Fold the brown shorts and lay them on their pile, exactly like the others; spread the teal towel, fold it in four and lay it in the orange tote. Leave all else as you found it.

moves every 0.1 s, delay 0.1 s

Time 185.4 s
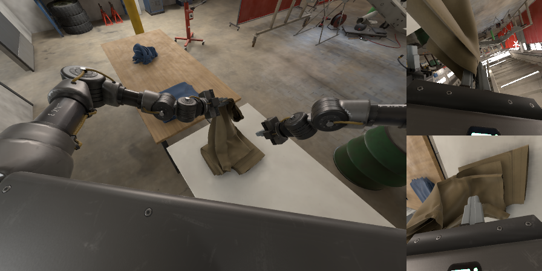C558 R568644340472587541551550430000e638552291 L528611366577532555470442576006e412569335 E508558

R491524492
R495513496
hold
hold
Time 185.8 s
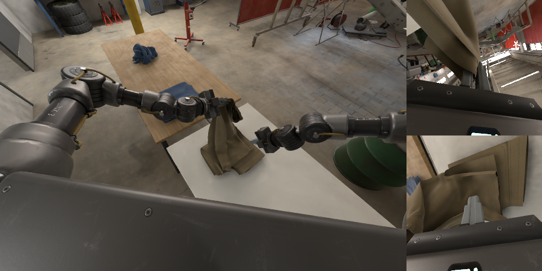C558 R564655337472587541551550430000e636561292 L528611366577532555470442576006e412569335 E508558

hold
hold
R500500499
hold
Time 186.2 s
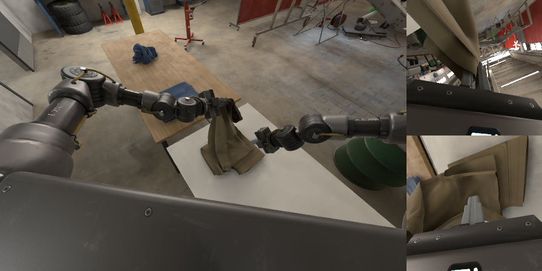C558 R564655337472587541551550430000e636561292 L528611366577532555470442576006e412569335 E508558

hold
hold
hold
hold
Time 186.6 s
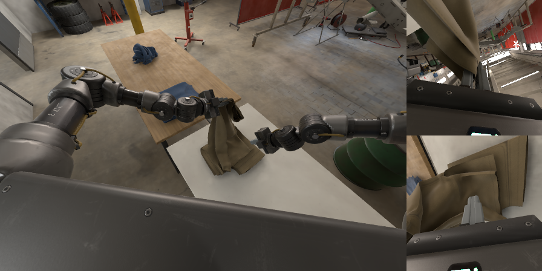C558 R564655336472587541551550430000e636561292 L528611366577532555470442576006e412569335 E508558

R496502504501500501500
R492505508502500502500
R487509511503500502500e491509508
R484511513504500503500
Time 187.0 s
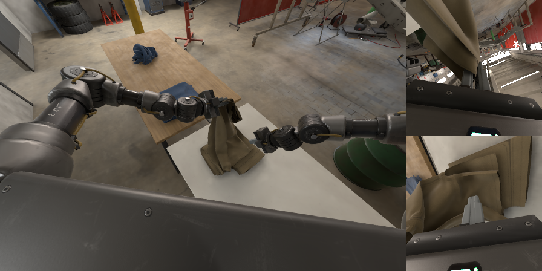C558 R563656338471586542550551430000e635562293 L528611366577532555470442576006e412569335 E508558

R482512513504500503500
R481511513505500503500
R481511511505500503500
R480511509505500503500
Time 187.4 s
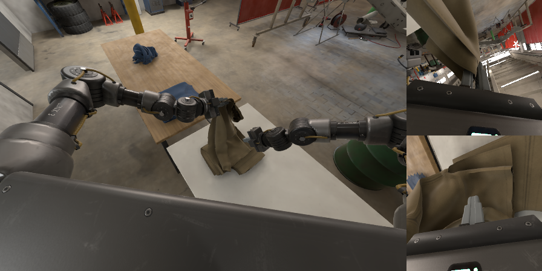C558 R556660343468582547548557433000e631568296 L528612366577532555470442576006e412569335 E508558

R480511508505500504500
R479511508505500504500
R480511506505500503500
R480510505505500503500e487517504
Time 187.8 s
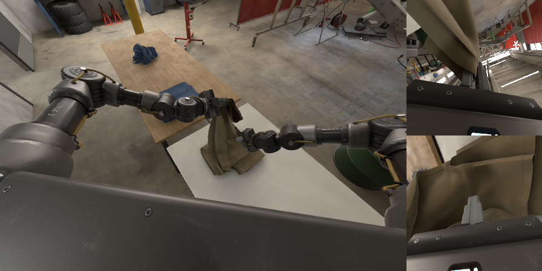C558 R548665347463577552545563437000e627576297 L528611366577532555470442576006e412569335 E508558

R479511503504500503500
R478511502504500503500
R478510497
R481509493
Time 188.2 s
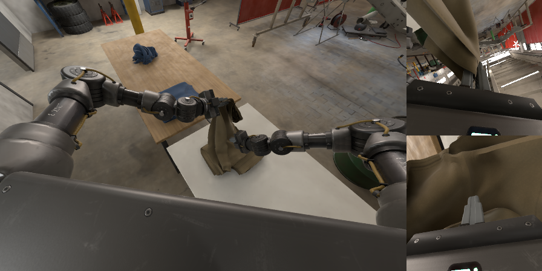C558 R539670348460573556542568441000e621583299 L528611366577532555470442576006e412569335 E508558

R484509487
R486509482499500499500
R488508479
R488508478498500499500e492508501
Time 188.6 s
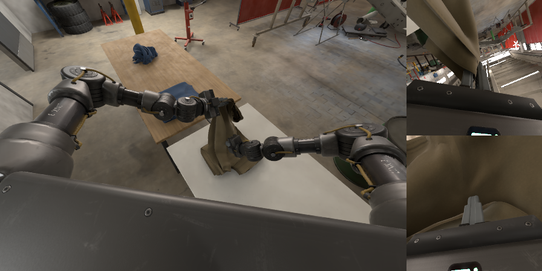C558 R533673344460572556542569441000e617589299 L528611366577532555470442576006e412569335 E508558

R489509478498500499500
R489507479498500498500
R491508477497500497500
R491508477496500497500
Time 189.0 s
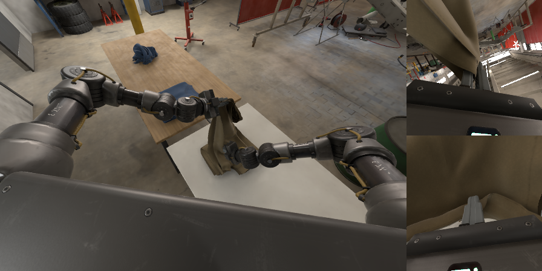C558 R528677335462575555543567439000e614593299 L528611366577532555470442576006e412569335 E508558

R492508477496500498500
R493508477496500498500
R493507476496500497500e492506501
R493506476496500497500e490505503
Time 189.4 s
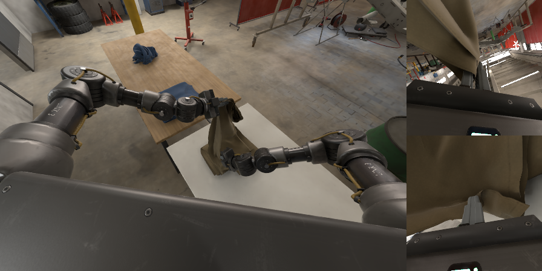C558 R525680326464579551546562436000e611596298 L528611366577532555470442576006e412569335 E508558

R492505475496500497500
R492504474496500497500
R490502474496500497500
R488501474496500497500
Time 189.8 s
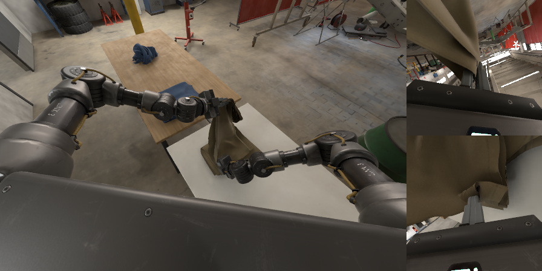C558 R522682316468582546548557433000e608599299 L528611366577532555470442576006e412569335 E508558

R489500476496500497500
R492500477496500498500
R497498483
R501496487499500499500e497502500
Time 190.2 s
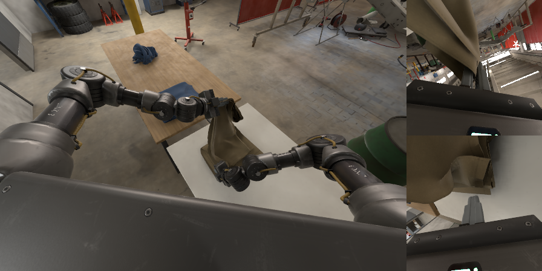C558 R518682307471586542550551430000e603603298 L528611366577532555470442576006e412569335 E508558

R503489489499500499500e499498502
R504483490
R504476490
R503473491
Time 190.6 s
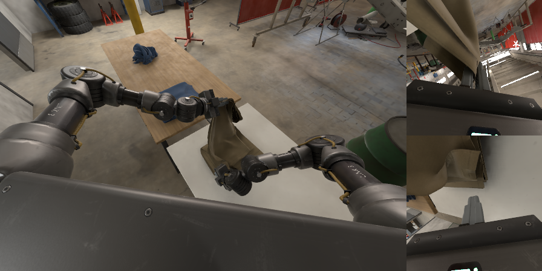C558 R518679302471587541550550429000e602603298 L528611366577532555470442576006e412569335 E508558

R503475494e479490518
R502481497e476487520
R502490500e482490514
Re491496506
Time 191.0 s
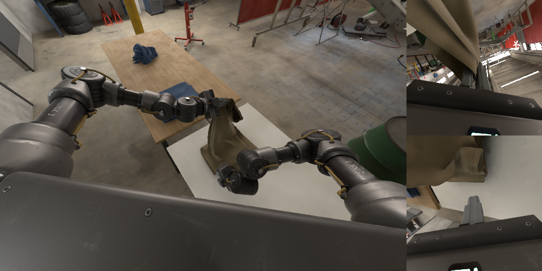C558 R520669299471587541550550430000e597600303 L528611366577532555470442576006e412569335 E508558

R501501500
hold
hold
hold
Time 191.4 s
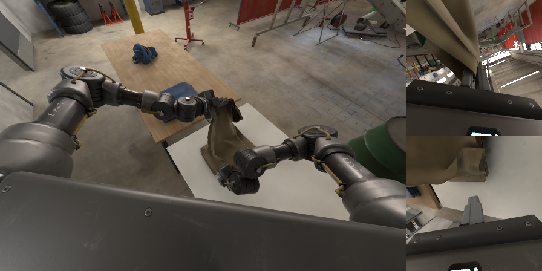C558 R520667299471587541550550429000e594599305 L528611366577532555470442576006e412569335 E508558

R506499502500500500510
R514499505500500500522
R524500508
R530500510500500500530
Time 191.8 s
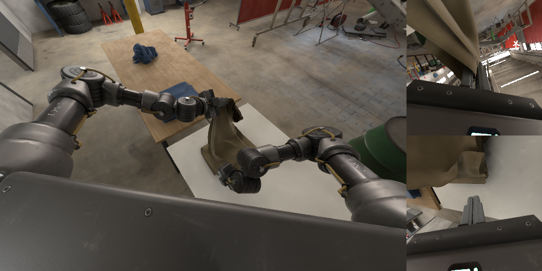C558 R523667300472587541550550429007e600599303 L528611366577532555470442576006e413569335 E508558

R534499512
R533499511500500500517
R533499512
R531499512501500501508
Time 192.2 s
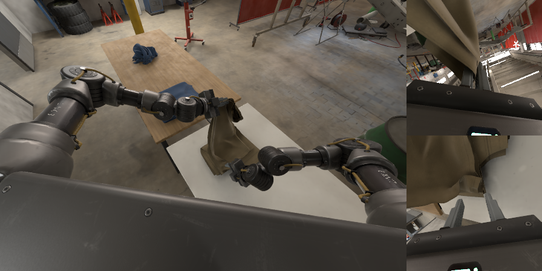C558 R535667305472587540551549429051e619598291 L528611366577532555470442576006e412569335 E508558

R526499510
R520500506
R511499504
hold
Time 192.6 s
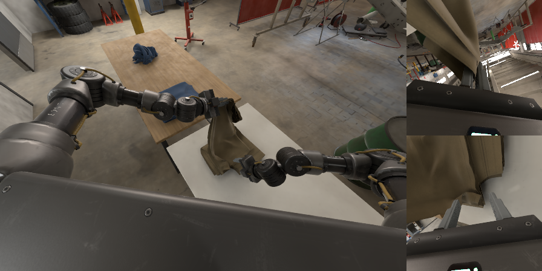C558 R546667309472587541550550429059e632595281 L528611366577532555470442576006e412569335 E508558

hold
R499500499
hold
hold
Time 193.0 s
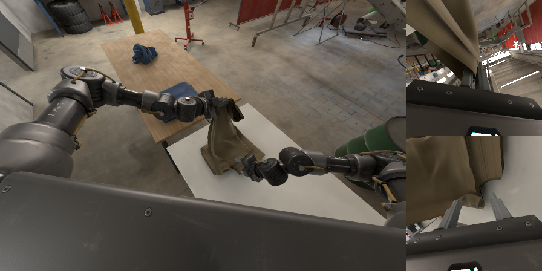C558 R547667309472587541550550429059e633594279 L528611366577532555470442576006e412569335 E508558

hold
hold
hold
hold
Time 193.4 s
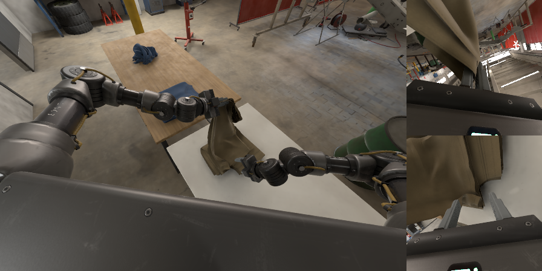C558 R547667309471587541550550429059e633594280 L528611366577532555470442576006e412569335 E508558

hold
R500500500
hold
hold
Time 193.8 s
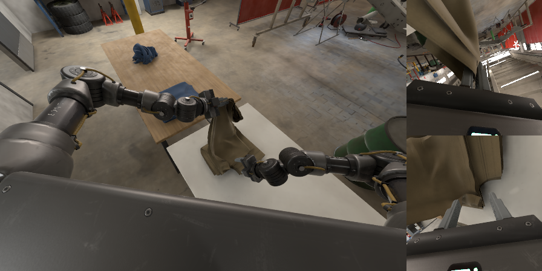C558 R547667309471587541550550429059e633594279 L528611366577532555470442576006e412569335 E508558

hold
R500501504499500499495e496493511
R501503509497500498484e492490518
R501506516495500497500
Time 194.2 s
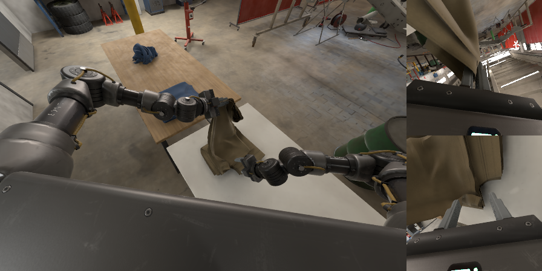C558 R547667309472587541550550429059e633594281 L528611366577532555470442576006e412569335 E508558

R501509519494500496474
R500510519494500495500
R499511517494500495489
R497512513494500495500
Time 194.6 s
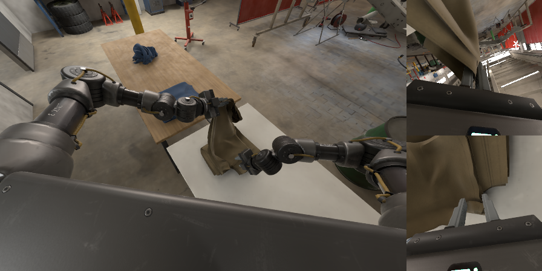C558 R547671316476591534553542426033e627590290 L528611366577532555470442576006e412569335 E508558

R496514512494500496488
R493517510494500496500
R492519508494500496491
R491517503495500496500
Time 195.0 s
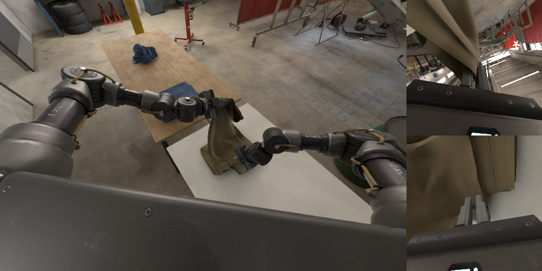C558 R546676322482595527555532423009e618591297 L528611366577532555470442576006e412569335 E508558

R491514498496500497500
R487509492
R483506488
R482503487
